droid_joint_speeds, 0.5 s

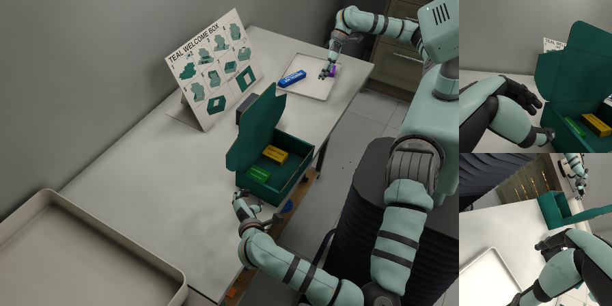R joints 30 75 -13 106 137 -91 -51, 444 -306 961, 28 5 -96, -17 99 1, 81, tips 13 -10 103, 18 87 105, 3 89 105. L joints -11 58 22 105 145 -66 12, 393 368 966, 3 -89 -46, -98 6 -18, 31, tips 13 -17 105, 17 -61 105, 3 -61 105. Torso joints 231. Base. Camera 112 965 1860, 35 -58 -73, -86 -51 0

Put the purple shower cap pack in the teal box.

[0.06, 0.07, 0.01, -0.84, 0.50, -0.64, -0.54, 0.00, 0.000, 0.000, 0.000, 0.000, 0.000, 0.000, 0.000, 0.000, 0.000, 0.00, 0.00, 0.00, 0.00, 0.00, 0.00, 0.00, 0.61, 0.000, 0.000, 0.000, 0.000, 0.000, 0.000, 0.000, 0.000, 0.000, -0.001, 0.000, 0.000, 0.000]
